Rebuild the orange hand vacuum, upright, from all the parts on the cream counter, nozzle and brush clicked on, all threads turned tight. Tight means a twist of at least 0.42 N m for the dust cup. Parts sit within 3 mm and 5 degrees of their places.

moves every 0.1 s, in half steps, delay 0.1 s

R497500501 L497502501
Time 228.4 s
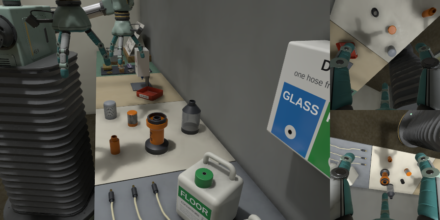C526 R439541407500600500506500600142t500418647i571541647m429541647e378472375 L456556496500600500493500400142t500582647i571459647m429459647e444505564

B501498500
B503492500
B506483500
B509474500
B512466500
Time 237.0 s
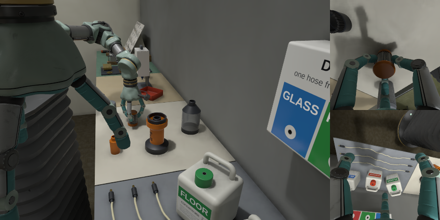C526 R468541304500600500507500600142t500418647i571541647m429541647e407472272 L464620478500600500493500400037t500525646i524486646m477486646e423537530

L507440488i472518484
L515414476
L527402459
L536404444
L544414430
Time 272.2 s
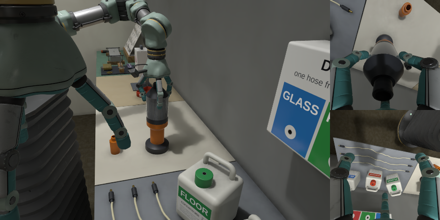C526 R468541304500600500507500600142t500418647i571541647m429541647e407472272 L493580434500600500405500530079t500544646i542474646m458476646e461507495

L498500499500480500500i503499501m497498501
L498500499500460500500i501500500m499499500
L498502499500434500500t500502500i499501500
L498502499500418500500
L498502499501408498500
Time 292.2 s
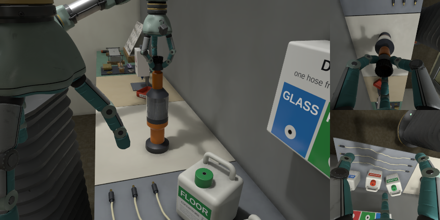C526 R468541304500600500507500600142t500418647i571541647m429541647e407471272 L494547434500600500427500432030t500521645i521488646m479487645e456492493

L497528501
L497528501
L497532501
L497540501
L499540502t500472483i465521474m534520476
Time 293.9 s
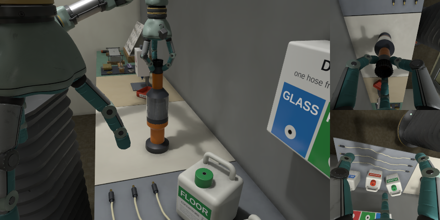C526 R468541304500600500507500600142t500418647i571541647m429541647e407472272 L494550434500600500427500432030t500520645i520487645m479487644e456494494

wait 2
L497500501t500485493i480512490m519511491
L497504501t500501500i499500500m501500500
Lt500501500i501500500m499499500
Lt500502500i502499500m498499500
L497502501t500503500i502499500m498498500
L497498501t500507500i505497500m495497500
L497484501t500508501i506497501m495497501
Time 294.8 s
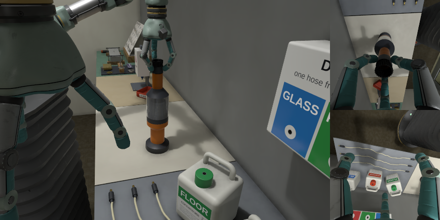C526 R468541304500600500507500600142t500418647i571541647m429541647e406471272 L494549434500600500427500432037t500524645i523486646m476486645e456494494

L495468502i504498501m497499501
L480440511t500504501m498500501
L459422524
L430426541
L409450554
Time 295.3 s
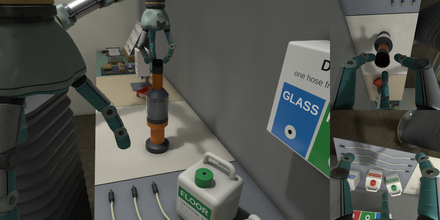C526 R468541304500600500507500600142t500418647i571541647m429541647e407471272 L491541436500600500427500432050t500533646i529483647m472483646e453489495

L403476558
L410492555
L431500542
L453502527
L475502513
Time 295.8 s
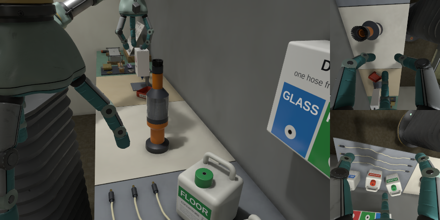C526 R468541304500600500507500600142t500418647i571541647m429541647e407471272 L473534447501600500427500432050t500533646i529483647m471484646e440488508

L487502505
hold
hold
hold
hold
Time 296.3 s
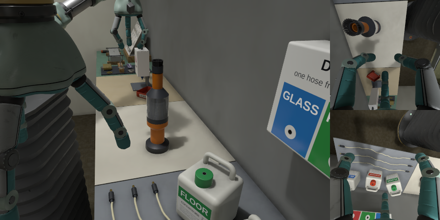C526 R468541304500600500507500600142t500418647i571541647m429541647e407471272 L470534449500600500427500432050t500533646i529483647m471484646e438488510

hold
hold
hold
hold
hold
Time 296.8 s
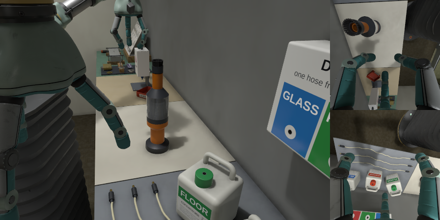C526 R468541304500600500507500600142t500418647i571541647m429541647e407471272 L470534449500600500427500432050t500533646i529483647m471484646e438488510

done
